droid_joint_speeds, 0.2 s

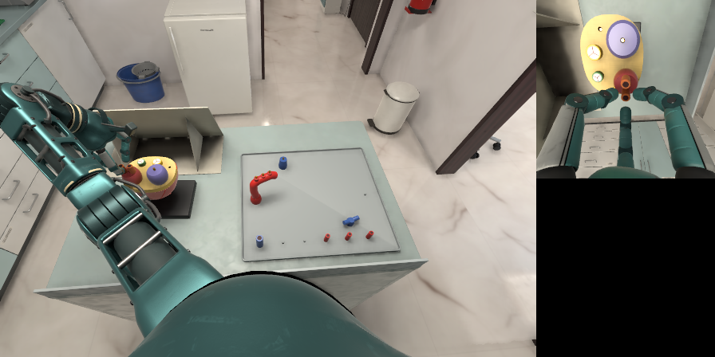R joints -44 63 56 -42 -105 -118, 549 345 1088, 0 -3 -100, -82 57 -2, 26, tips 0 -21 153, 18 11 152, -19 11 152. Torso joints 717. Base. Head -5 54. Camera 103 -6 1602, 58 -5 -81, -9 -100 0

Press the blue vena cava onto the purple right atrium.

[0.12, -0.02, 0.50, -0.06, -0.26, -0.35, 0.79, 0.000, 0.000, 0.000, 0.000, 0.000, 0.000, 0.000, 0.000, 0.000, 0.000, 0.000, 0.000, 0.00, 0.00, 0.00]
